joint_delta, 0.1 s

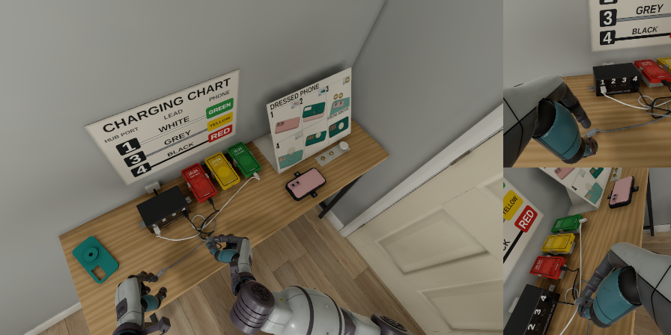R joints 27 18 -37 118 -15 -89 143, 669 -69 108, 75 42 -51, 22 -89 -41, 0, tips 21 45 153, 24 73 154, 9 56 79. L joints 47 50 -54 116 29 -59 80, 657 127 92, 10 -43 -90, -98 -19 -2, 9, tips 21 -37 154, 24 -79 155, 8 -54 93. Torso joints 549. Base. Camera 476 12 926, 38 -35 -86, -56 -83 9

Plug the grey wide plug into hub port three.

R499500500499500501500500t501510497i502490497m500499501 L481471504515424397584500t500500500i500500500m500500500 B500500500
